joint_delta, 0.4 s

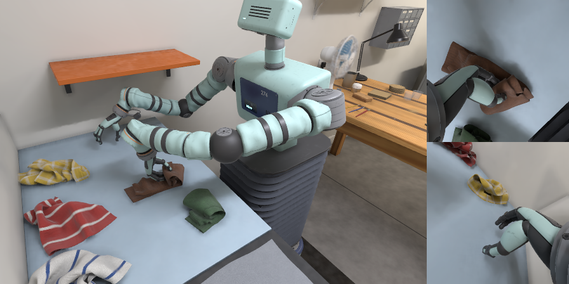R joints 26 38 8 104 60 -89 35, 564 -380 840, 14 0 -99, 99 0 14, 53, tips 12 7 104, 18 72 105, 3 72 105. L joints 92 10 -76 55 133 -114 91, 444 -73 835, -81 14 -57, -57 10 82, 8, tips 13 -30 103, 18 -50 104, 3 -52 104. Torso joints 190. Base. Camera 727 594 1414, -49 -69 -53, -83 56 3

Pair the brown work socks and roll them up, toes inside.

R500500500500500500500501t500500500i500500500m500500500 L504498501491503496497511t500509501i500492501m500493501 B500500500
